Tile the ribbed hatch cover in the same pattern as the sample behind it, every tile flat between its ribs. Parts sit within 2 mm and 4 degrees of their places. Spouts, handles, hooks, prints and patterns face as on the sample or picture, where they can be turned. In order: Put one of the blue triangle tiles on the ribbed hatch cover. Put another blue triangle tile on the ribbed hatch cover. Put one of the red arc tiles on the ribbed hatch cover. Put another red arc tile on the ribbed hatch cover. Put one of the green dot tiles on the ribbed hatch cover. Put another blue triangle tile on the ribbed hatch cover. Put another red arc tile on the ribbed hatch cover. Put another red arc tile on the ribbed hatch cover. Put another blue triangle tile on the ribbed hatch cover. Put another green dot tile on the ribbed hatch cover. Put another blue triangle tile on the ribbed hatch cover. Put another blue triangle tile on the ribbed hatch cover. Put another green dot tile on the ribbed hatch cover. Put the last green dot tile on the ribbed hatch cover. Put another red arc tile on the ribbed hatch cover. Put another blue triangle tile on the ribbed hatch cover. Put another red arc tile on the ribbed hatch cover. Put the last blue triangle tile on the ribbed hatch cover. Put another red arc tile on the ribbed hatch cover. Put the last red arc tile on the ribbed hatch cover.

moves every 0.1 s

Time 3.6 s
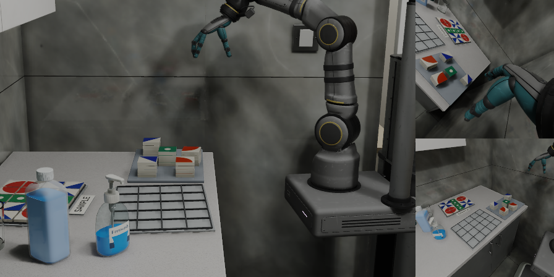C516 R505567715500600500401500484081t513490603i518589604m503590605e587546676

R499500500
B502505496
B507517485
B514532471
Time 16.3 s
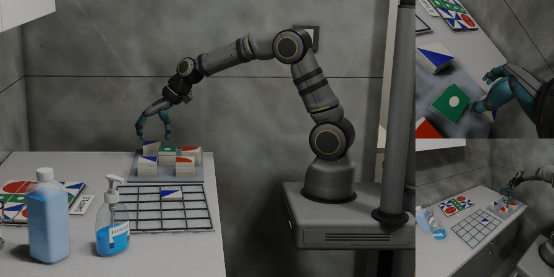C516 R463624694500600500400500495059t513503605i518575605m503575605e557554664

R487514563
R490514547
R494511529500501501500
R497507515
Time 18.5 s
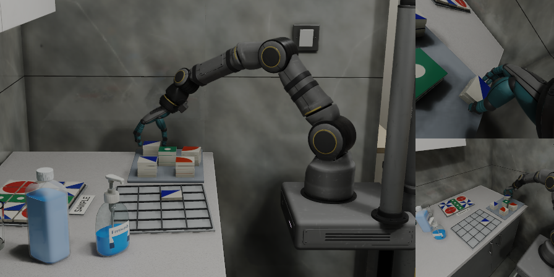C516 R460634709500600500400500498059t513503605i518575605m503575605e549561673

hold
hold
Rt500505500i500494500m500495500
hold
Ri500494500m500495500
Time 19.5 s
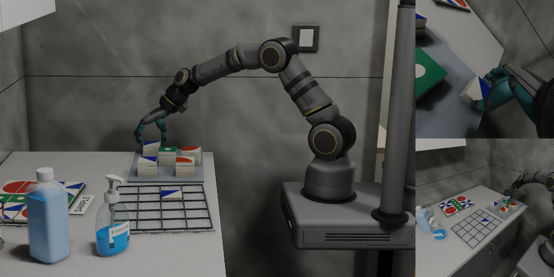C516 R460634709500600500400500498048t513508605i518568605m503569605e549561673

R499493498
R499482493t500511499i500492499m500495499
R499473480t501511499
R499470462
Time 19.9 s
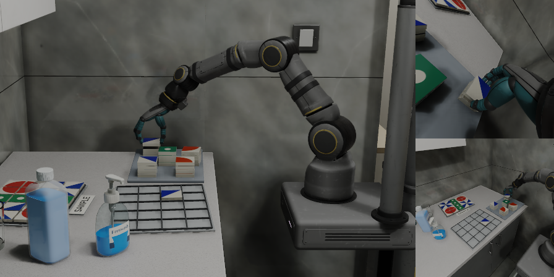C516 R459630707500600500400500498047t513509605i518568605m503568605e549560672

R499473445500499499500m500496500
R499478432
R498485425500498499500
R498491422
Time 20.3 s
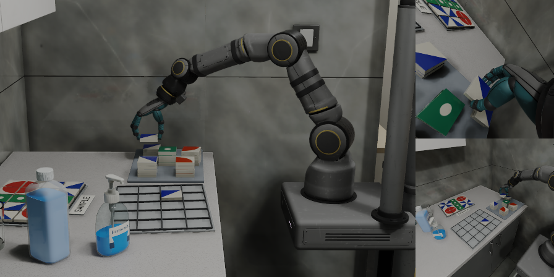C516 R459623690500600500400500497047t513509605i518568605m503568605e554555663

R498495420
R498498420499498500500
R499499419
R498499420
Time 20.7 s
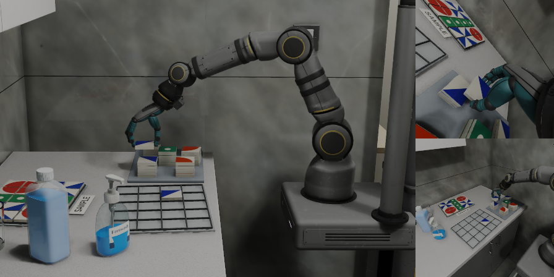C516 R458622669500600500400500496047t513509605i518568605m503568605e558552656

R498499419500498500500
R498499420
R498500419
R498500420
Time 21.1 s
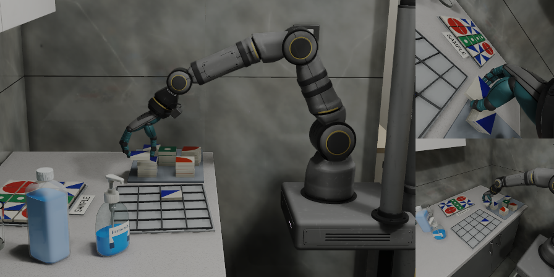C516 R458622642501600500400501494047t513509605i518568605m503568605e558552649

R498500420499499501500
R498501420499498501500
R498504420
R499509420500498500500
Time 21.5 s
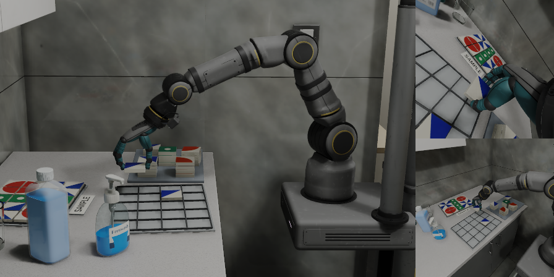C516 R457622618500600500400500493047t513509605i518568605m503568605e556553641

R499514419
R499519420
R498522421500499500500
R498525424
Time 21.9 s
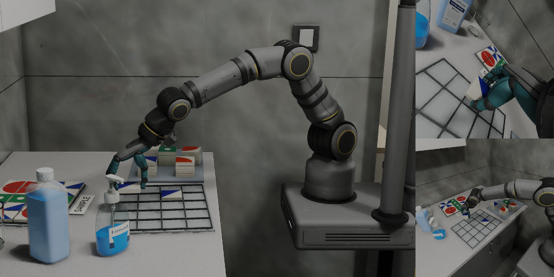C516 R457626597500600500400500492047t513509605i518568605m503568605e551559630

R499525435499498501500
R500523452
R500518470
hold
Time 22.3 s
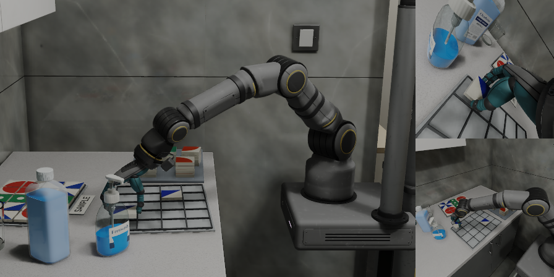C516 R457635576500600500400500490047t513509605i518568605m503568605e547567621

hold
hold
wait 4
R500499502
hold
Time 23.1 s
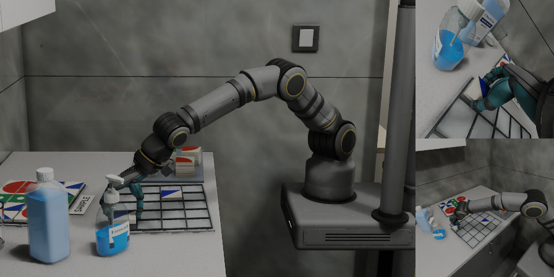C516 R457636575500600500401500490047t513509605i518568605m503568605e547568620

hold
hold
R500504502
R500508502
R500511502
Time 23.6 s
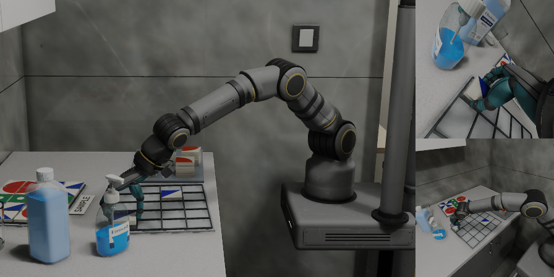C516 R457637575500600500401500490047t513509605i518568605m503568605e547568620

R499510501
R499506501
hold
hold
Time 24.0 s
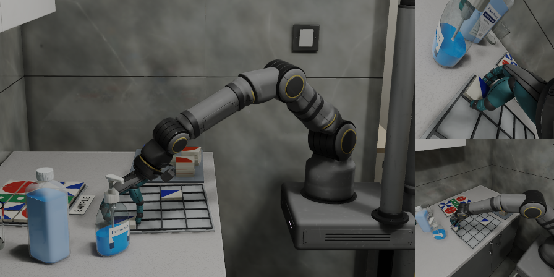C516 R456639575500600500401500490047t513509605i518568605m503568605e546569620

hold
Rt501506500i499496500m500498500
Rt499500500i500499500m500499500
Rt500499500i500501500m500501500
Rt500499500i500502500m500502500
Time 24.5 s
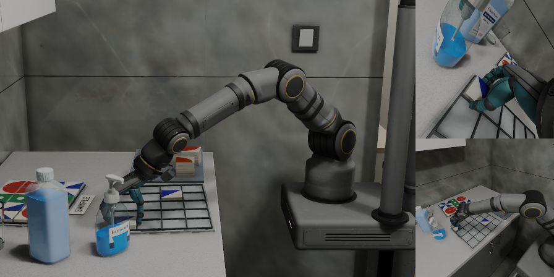C516 R456639575500600500401500490049t513507605i518569605m503569605e546569620

Rt500498500i500503500m500503500
Rt500497500i500503500m500503500
Rt500495500i500505500m500505500
Rt500497500
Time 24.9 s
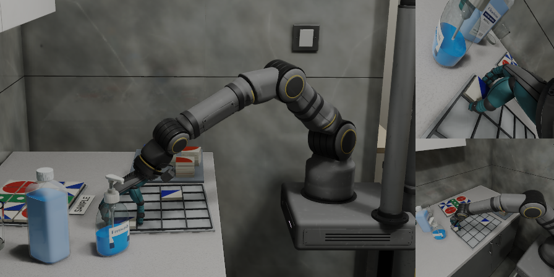C516 R456639575500600500401500490058t513503605i518573605m503573605e546569620

hold
hold
R501492503
R502477506
R505465515500501500500t500501500
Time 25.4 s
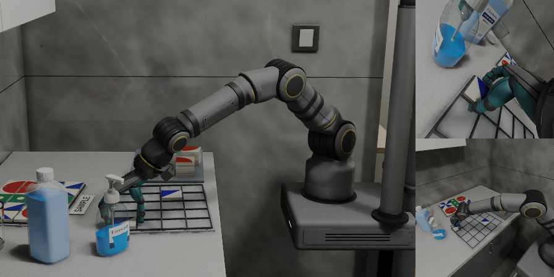C516 R457638576500600500401500490060t513503605i518575605m503575605e547568620

R509460528
R515463543
R519468557500501499500
R523475566500501499500
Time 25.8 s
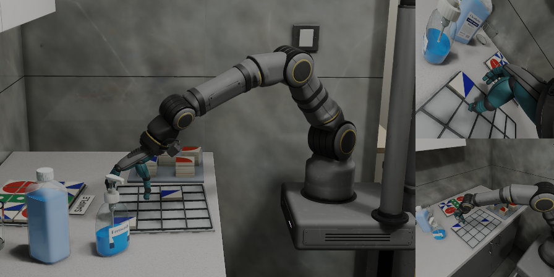C516 R460627585499600500400499491059t513503605i518575605m503575605e553560628

R525483572500502499500
R526489574
R526495574501502500500
R526497574
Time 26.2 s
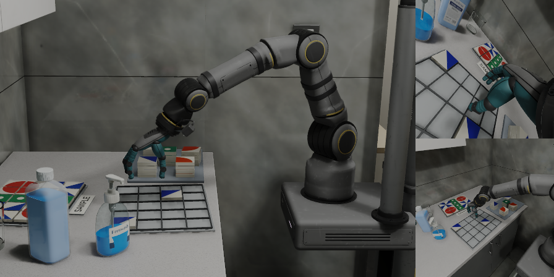C516 R466622604500600499400500492059t513503605i518575605m503575605e563551639

R526499574501502499500
R526500574500502499500
R526500574500502499500
R526501574
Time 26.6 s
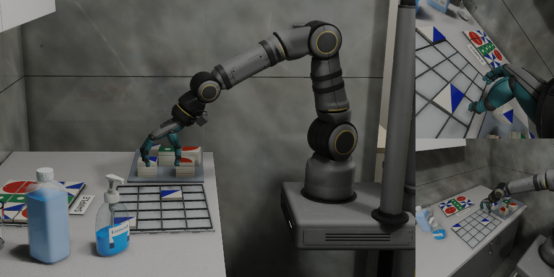C516 R475622629500600500400500494059t513503605i518575605m503575605e573547648

R526503574500502500500
R525505573
R524508570
R520509560
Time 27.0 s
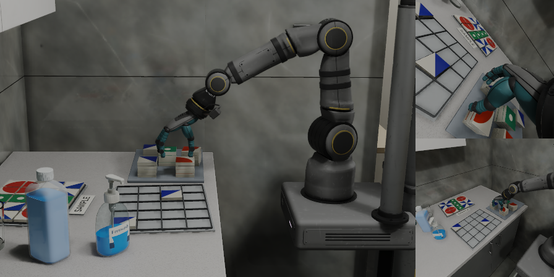C516 R483623650499600500400499496059t513503605i518575605m503575605e581546654

R515509545501501499500
R509508529
R505505515
hold
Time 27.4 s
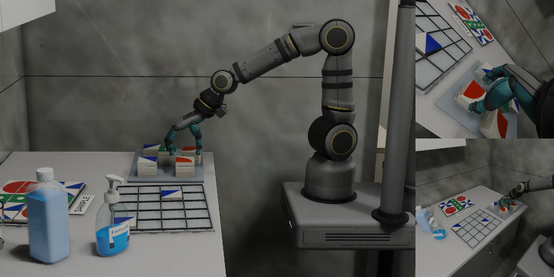C516 R487626662500600500400500496059t513503605i518575605m503575605e583546656

R500501503500500500500
hold
hold
hold
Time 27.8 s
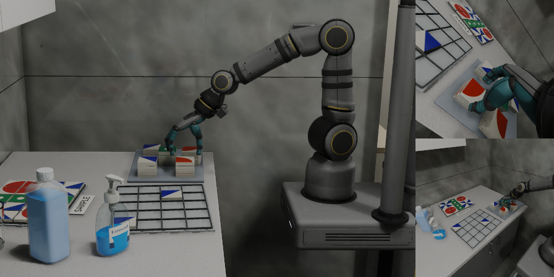C516 R487626662500600500400500496059t513503605i518575605m503575605e583546656

hold
R500507500
R500514500500501500500
R500517500
R499514500
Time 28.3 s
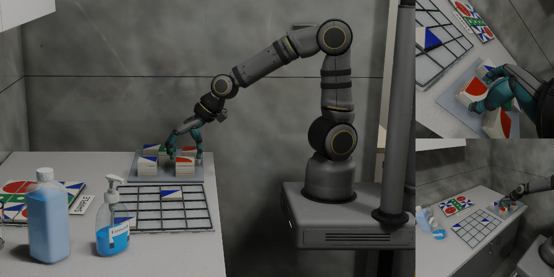C516 R487629662500600500400500497059t513503605i518575605m503575605e582546655

R500509500
hold
hold
hold
hold
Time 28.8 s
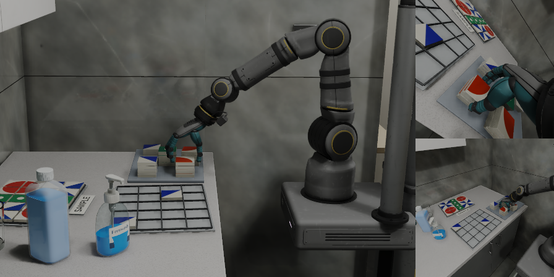C516 R487631662500600500400500497059t513503605i518575605m503575605e581546655

hold
R499500500
hold
R499500499
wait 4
Rt500505500i500494500m500495500
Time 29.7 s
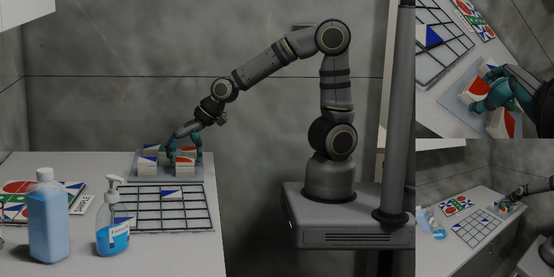C516 R487631662500600500400500497059t513503605i518575605m503575605e581546655

hold
Ri500494500m500495500
Rt499504500i500496500m500495500
Rt499500500i500499500
Rt500504500i500498500m500499500
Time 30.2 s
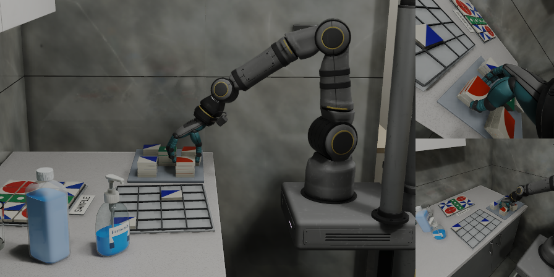C516 R487631662500600500400500497049t513507605i518569605m503568605e581546655

Rt501509500i500495500
Rt501512499i500493499m500498499
R499496498500498500500
R499489494500495500500t501511499i500492499m500495499
R498484483500488500500
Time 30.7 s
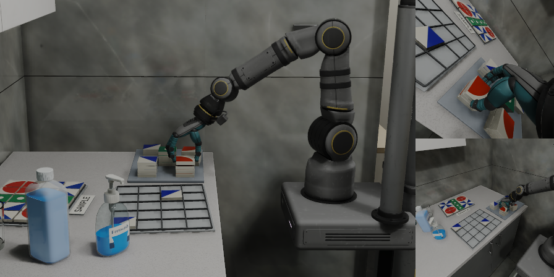C516 R487630661500600500400500495047t513509605i518568605m503569605e581546655

R497482468500478500500
R497485454500469500500
R496489443500462500500
R496493438499459500500
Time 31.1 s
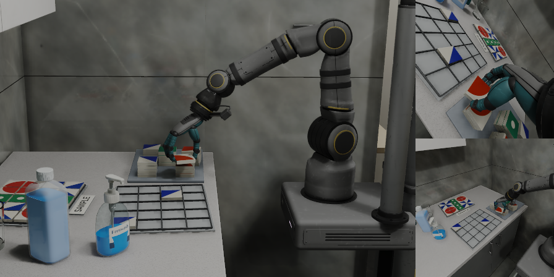C516 R486626650500600501405500470047t513509605i518568605m503568605e581546655

R496496436499457500500
R496498435499456500500
R496499434499456500500
R496502434499456500500
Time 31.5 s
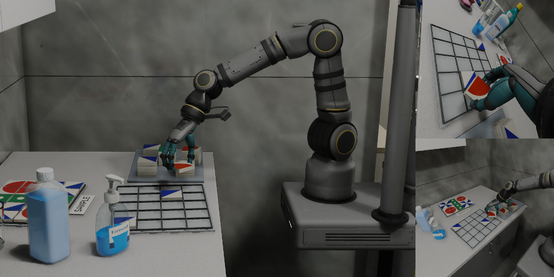C516 R485625631500600501427501432047t513509605i518568605m503568605e574547651

R496505434499456500500
R496510435499456500500e461514469
R496514435499456500500
R496518436499457500500
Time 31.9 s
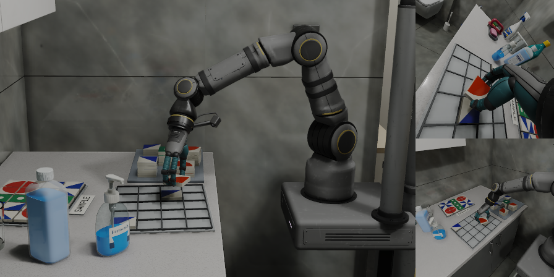C516 R484628609500600501469501405047t513509605i518568605m503568605e562551642

R497521438499459500500
R498522447499465500500
R498520461499474500500
R499516476499483500500
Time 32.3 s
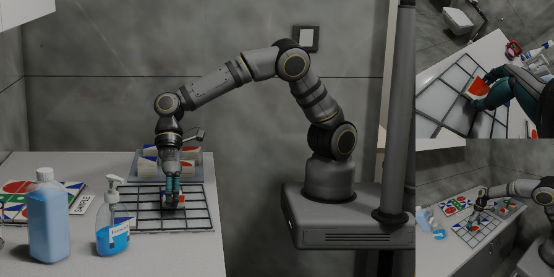C516 R483634593500600500504500400047t513509605i518568605m503568605e551558634

hold
hold
hold
hold
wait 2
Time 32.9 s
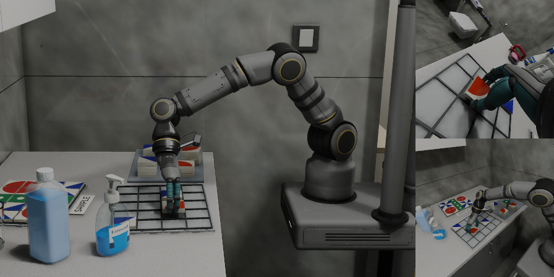C516 R483636591501600500510500400047t513509605i518568605m503568605e548560632

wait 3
R500504502
R499509502500501501500
R499511502
R499510501
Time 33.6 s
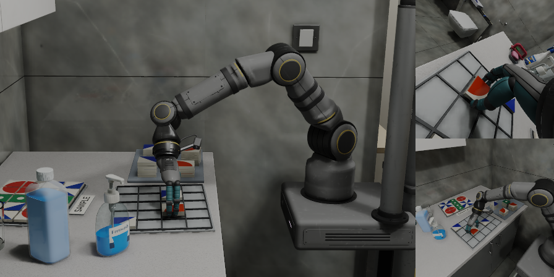C516 R483638591500600500509500400047t513509605i518568605m503568605e548561632

hold
hold
hold
R500501501t500508499i499494500m500497500
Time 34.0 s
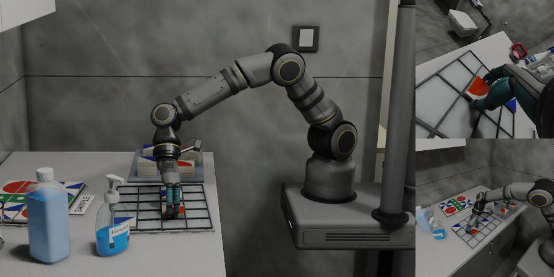C516 R483639591500600500509500400046t514509605i518568605m503568605e547561632

Rt500503500i500498500m500499500
R500501501t500499500i500501500m500501500
Rt500499500i500501500m500502500
Rt500498500i500502500m500502500
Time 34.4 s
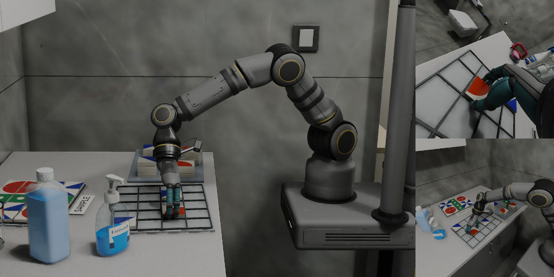C516 R483639591500600500509500400050t514507605i518569605m503570605e547561632

Rt500498500i500502500m500503500
Rt500495500i500506500m500505500
Rt500497500
Rt499498500
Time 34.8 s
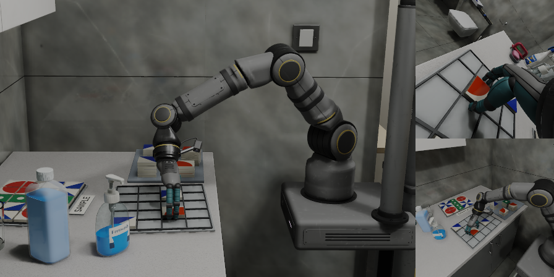C516 R483639591500600500509500400059t513504605i518575605m503575605e547561632

Ri500501500
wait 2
R500485505
R501471511
R502461526500501500500
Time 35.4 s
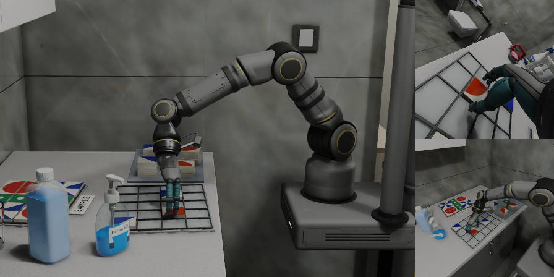C516 R483635593500600500509500400060t513503605i518575605m503575605e548560633

R504460542500502499500
R505466559500504499500
R505472570500504499500
R506480576500505500500e514488521
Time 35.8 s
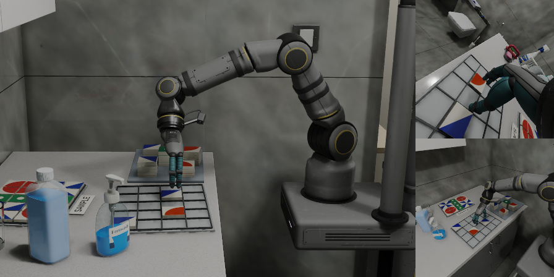C516 R484625609500600500505500400060t513503605i518575605m503575605e553555639

R506486579500504500500
R506492579500504500500
R506496580501504499500
R506498580501505499500
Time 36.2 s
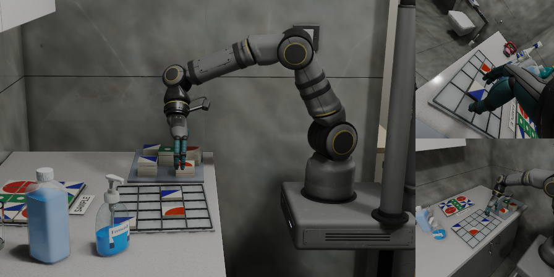C516 R486622633500600500501500400060t513503605i518575605m503575605e556553645

R507499580501505499500
R507500579500505500500
R507501579500504500500
R506502579500504500500
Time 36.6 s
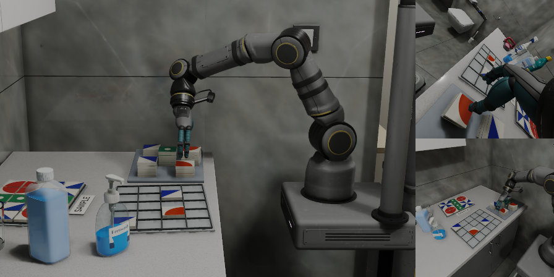C516 R488622656500600500496500400060t513503605i518575605m503575605e554553651

R506505579500504500500
R506507577501505500500e477515521
R506509572501504500500
R505509557501503500500
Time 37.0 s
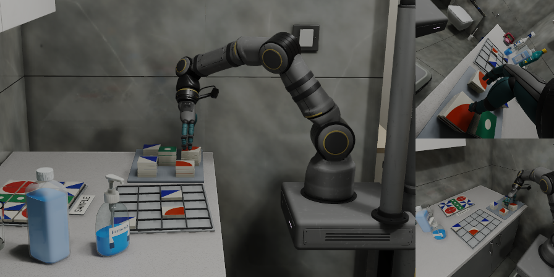C516 R489624676500600500492500400060t513503605i518575605m503575605e548557657

R503508540500502500500
R502506522
hold
hold
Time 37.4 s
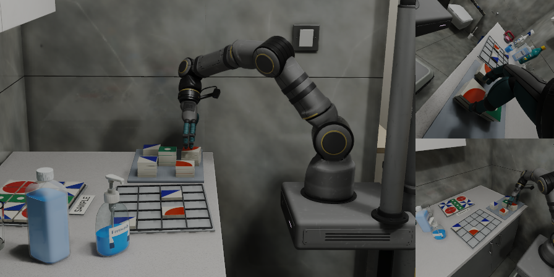C516 R490626686500600500490500400060t513503605i518575605m503575605e544560661

hold
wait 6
R500507499
R500514499
R500516499
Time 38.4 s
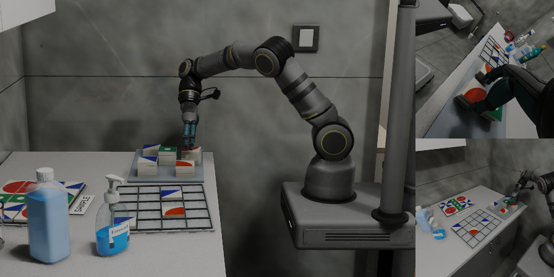C516 R490628686500600500490500400060t513503605i518575605m503575605e544561661

R500513500
R500508501
hold
hold
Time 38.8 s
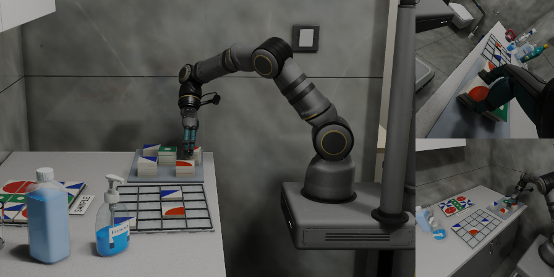C516 R490631686500600500490500400060t513503605i518575605m503575605e543561661

hold
hold
Rt500505500i500494500m500495500
hold
Ri500495500m500495500
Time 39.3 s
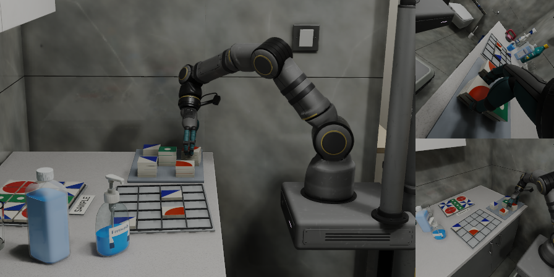C516 R490631686500600500490500400052t513506605i518571605m503571605e543561661

Rt500504500i500496500m500495500
Rt500504500
Rt500501500i500499500m500500501
Rt500506500i500497500m501500500
Rt500510500i500494500m500498500
